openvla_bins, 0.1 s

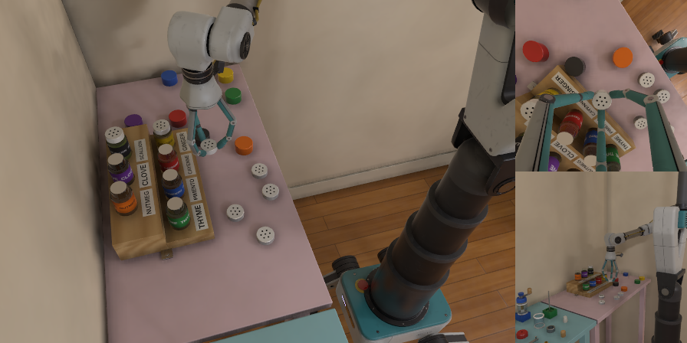R -116 -61 968, 0 62 78, 58 64 -51, 32, tips 0 -22 198, 20 13 199, -19 11 198. Base. Camera 796, 0 -62 -79

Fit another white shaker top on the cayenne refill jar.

114 126 118 128 128 128 26 128 128 128 128 128 128 128 128 128 128 128 128
